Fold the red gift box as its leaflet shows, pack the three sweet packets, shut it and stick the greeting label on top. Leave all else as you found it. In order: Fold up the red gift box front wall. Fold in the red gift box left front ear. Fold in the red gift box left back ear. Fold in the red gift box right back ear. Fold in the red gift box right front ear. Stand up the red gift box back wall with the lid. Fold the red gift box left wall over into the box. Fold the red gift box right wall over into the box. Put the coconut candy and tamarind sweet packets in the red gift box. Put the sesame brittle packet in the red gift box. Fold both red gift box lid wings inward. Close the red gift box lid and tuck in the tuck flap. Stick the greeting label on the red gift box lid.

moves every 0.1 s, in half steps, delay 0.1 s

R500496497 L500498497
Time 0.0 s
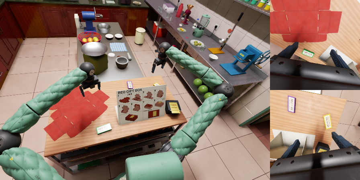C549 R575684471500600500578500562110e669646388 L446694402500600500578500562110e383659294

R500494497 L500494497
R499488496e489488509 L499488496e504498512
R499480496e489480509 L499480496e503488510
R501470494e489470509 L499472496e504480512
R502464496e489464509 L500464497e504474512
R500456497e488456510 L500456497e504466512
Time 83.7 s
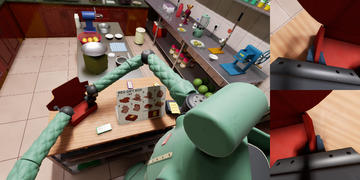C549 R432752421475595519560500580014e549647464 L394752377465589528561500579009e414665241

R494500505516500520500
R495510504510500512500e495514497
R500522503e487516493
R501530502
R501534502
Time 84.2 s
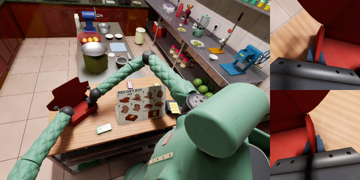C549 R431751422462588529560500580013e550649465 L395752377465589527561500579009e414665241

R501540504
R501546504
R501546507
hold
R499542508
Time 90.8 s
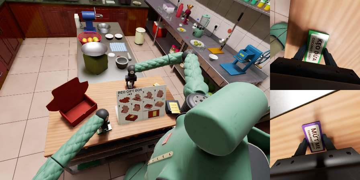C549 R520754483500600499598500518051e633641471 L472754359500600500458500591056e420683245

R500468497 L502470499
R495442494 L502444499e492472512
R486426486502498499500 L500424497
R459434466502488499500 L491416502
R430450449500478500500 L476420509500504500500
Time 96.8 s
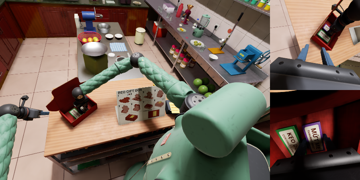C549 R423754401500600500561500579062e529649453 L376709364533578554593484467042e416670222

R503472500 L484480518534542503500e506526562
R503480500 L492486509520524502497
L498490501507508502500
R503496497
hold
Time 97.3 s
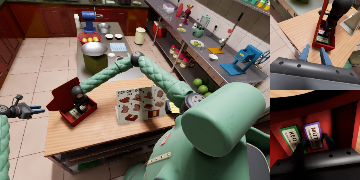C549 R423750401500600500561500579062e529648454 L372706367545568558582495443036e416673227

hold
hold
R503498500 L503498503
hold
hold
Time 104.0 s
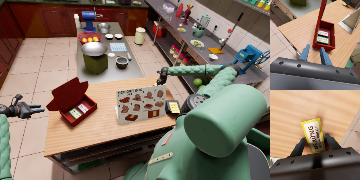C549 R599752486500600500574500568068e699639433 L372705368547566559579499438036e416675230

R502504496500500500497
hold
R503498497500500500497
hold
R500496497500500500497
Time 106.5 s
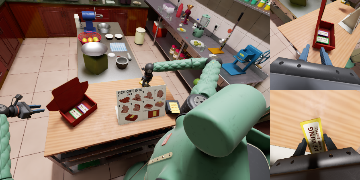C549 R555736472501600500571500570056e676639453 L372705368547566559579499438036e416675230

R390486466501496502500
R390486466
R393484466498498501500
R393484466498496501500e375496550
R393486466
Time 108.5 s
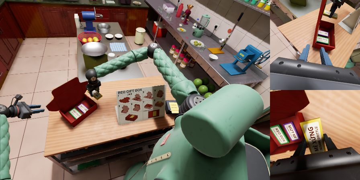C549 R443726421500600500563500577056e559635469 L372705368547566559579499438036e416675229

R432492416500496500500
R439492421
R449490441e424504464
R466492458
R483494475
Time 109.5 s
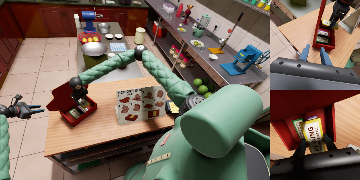C549 R425725400500600500562500579056e533636457 L372705368547566559579499438036e416675229

R502496499
R501500502
R500508503
R497524505
R493546508
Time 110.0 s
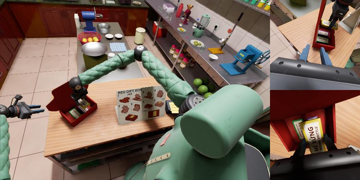C549 R424727400500600500561500579056e533637457 L372705368547566559579499438036e416675229

R491560508501500502500
R494566505e477540485
R498560501e476536483
R502546499e480536485
R502534499e481528487
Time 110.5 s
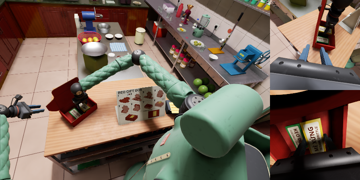C549 R423744402500600500561500579056e530644455 L372705368547566559579499438036e416675229

R503524500
R502512499500500500511
R502504499
hold
hold
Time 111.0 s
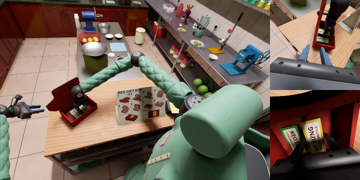C549 R422749402500600500561500579067e529648454 L372705368547566559579499438036e416675229

R503490500
R503478500
R502458499
R502436499
R504420502e498470501
R512412508498498501500e512462508
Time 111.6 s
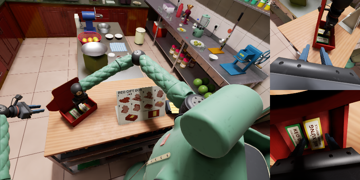C549 R422741402500600500561500579067e531644455 L372705368547566559579499438036e416675229

R526424523495492504497
R549446551493484508500
R564464569490478510500
R571472574490476510497e596504538
R569472575490474510500e593502532
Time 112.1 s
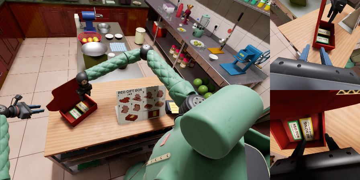C549 R431724412495600495552507585064e548637464 L372705368547566559579499438036e416675229

R565468574489474512497e595506528
R549466566492468512500e578508519
R522462549496454511497e535504508
R496458537502444512500e500498500
R480462524506436511497e476500496
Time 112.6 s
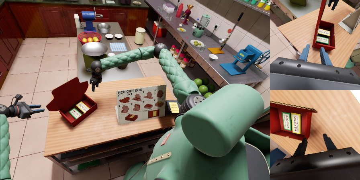C549 R445715431487598484522518596055e572636472 L372705368547566559579499438036e416675229

R470460517508434509500e460498492
R463458512509434511497e447498489
R459456510509434511500e443498487
R459458510509434511497e443500487
R459458510509436511500e443498484
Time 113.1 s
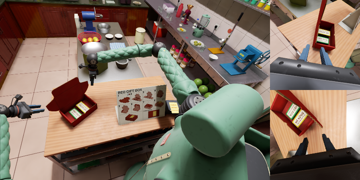C549 R436705436488598482461512591049e567634471 L372705368547566559579499438036e416675229

R462462507508444509497e446498484 Le499502524
R471470506506454508500e453504487
R478474502505468506497
R490486500504482505500
R497492500501494502497
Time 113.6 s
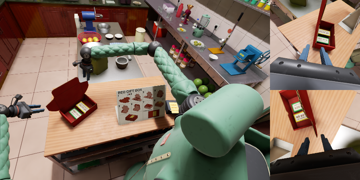C549 R427697439489598482423503564040e559632469 L372705368547566559579499438036e416675229

hold
hold
hold
R499506493 L507504505
R498520491500500500487 L514512511500500500488
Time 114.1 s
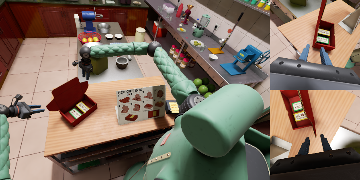C549 R426697439488598482421502561037e559632469 L372705368547566559579499438036e416675229

R496538488503500500500 L523524522
R494548487503500500490 L527532527502500499478
R497542487 L525528524
R498526491500500500486e475514492 L517518515500498500486
R501510492500506500500 L511504504500494500500
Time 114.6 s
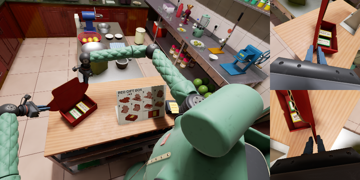C549 R425708437489598483421501561004e557637468 L377712375548565559579498438004e418679233

R504504489500514500500 L510502497500486500500
R509504485500528500500 L516502495498470501500e502506470
R510504481500544500500 L521502494498456501500e503504446
R511504476500554500500 L526504491498446501500e504502438
R511504473500562500500 L529504492498440501500e502492439
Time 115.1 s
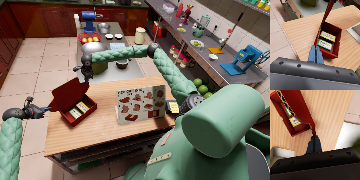C549 R427708435484598487439501579002e559635469 L380712374529566570592499462002e418680223

R510504471500562500500 L532504495497440500500
R506504472499558498500 L530504499497444500500e500492477
R504504473499556498500 L530504502497446500500e509526495
R503504475500554500500 L531504503499448498500e523568512
R501504473500554500500 L531504506499448498500e526578528
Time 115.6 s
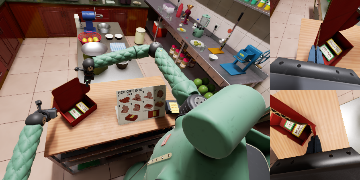C549 R430708428479598499495500600002e560633469 L388712373483565574598501521002e421683208

R500504472500556500500 L529506507500446500500
R499504470501560502500 L529506510502444499500
R496504470500564503500e455504485 L530506514503438500500
R493504469500568503500e451502484 L529506517504434502500
R493504472499560506500e453506484 L525506515506440501500
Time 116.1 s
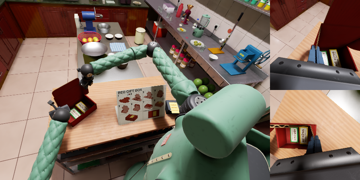C549 R429708422478597512546499589002e555632467 L394713375448563558574501567002e426697217

R499508473502550509500e463508486 L523508510509450505500
R509512472510532518500 L524514501516468513500
R520520474517518525500 L525520490522484524500
R527526473521508529500 L523524481524494527500e536544471
R530530473524502532500 L522528480528498534500e539546463
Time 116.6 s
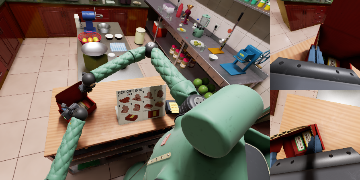C549 R431712416467590530572503569002e552633466 L400716376423545545549496587002e434712228

R528534474524500529500 L520532481526500535500e541550464
R525536477519498526518 L519532482526500535500e540550470
R520532484509494511500 L512526483520504530500
R518524490502490499500 L507520487510508525500
R508508494 L504510492504506515500
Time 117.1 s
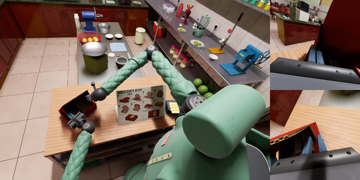C549 R437720411448574543569507572020e555640467 L405724372416509554553492584002e444724218

hold
hold
R502496499
hold
hold
R508488494503498500503
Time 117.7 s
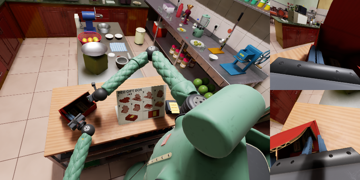C549 R438721411448575541568507573020e556641468 L405725372417505555555494583002e445725215

R515476490503494497506
R524458488505490493500
R531448490505484491507e519466508
R535454502501474476500e532450508
R534462519498464460508
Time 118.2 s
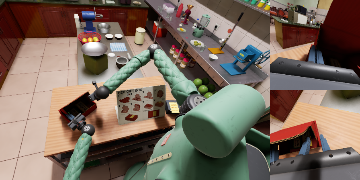C549 R443714409448575540562501579033e560636469 L405725372417505555555494583002e445725215

R527464527496460454500
R521458529495456453507
R509456524497450458500
R497454518499446467507
R487450516497442471500e488470494
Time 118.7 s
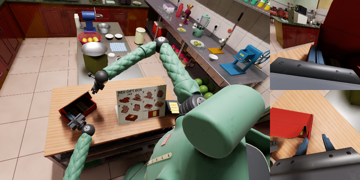C549 R448702417470593520518485597055e569620471 L405725372417506555555494583002e445725215

R483450514499440473507e474470490
R479452509499440473500e460470486
R476460502499442473507
R461466487494444474500
R450478471491450476505
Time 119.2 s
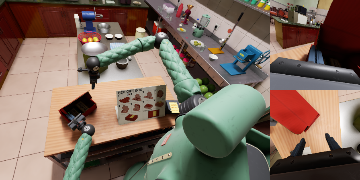C549 R444692420486599508466488593069e564613468 L405725372417505555555494583002e445725215

R439492454486456480500
R436506441486462483504e393514461
R434514435486464483500
R437512435486466486500
R450520448488472489500
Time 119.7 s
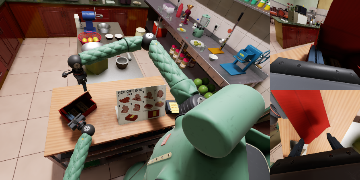C549 R427691408506600494431508572078e540615459 L405725372417505555555494583002e445725215

R468528464494482492500
R488536476496490495500e455526477
R506540485499496498503
R519540485
R526542481501502502503
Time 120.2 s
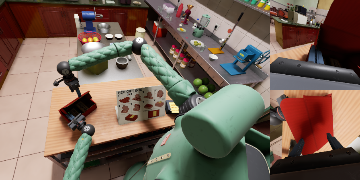C549 R420700398515598489422518559081e527621453 L405725372417505555555494583002e445725215

R521546485
R515550490501500502494e489528496
R508544494
R505532496 L496496498497498497520
R504520499
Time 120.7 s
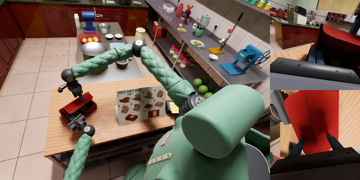C549 R424712395514598489422518560077e528626453 L405726371417504556555493583002e445725215

hold
hold
hold
hold
R500498500 L503498497
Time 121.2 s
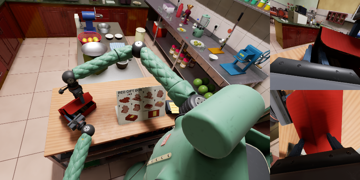C549 R424714395514598489422518560078e528627453 L405725372417505555555494583022e445725215

L510496490498502501500
L518496481495506504500
L523496468491512505500e488478463
L524494463488516502497e481466451
L512496467480516488500e468448461
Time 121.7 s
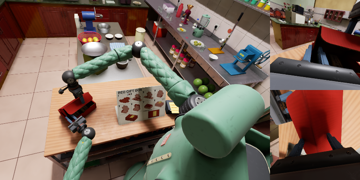C549 R424714395514598489422518560078e528627453 L409725367420506560560499580022e444723210

L504504479470516473500e455432477
L496504485463516463497e443414490
L494506487459518459494e438404496
L493504488461516462500e444408504
L494506492467514465494
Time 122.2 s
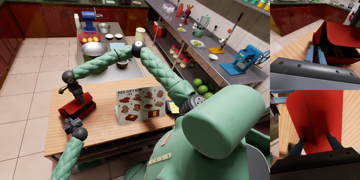C549 R424714395514598489422518560078e528627453 L409727362438546563572502569013e433704202

L491512505478510476500
L485520517491504489495
L490524519
L493522513
L498520507
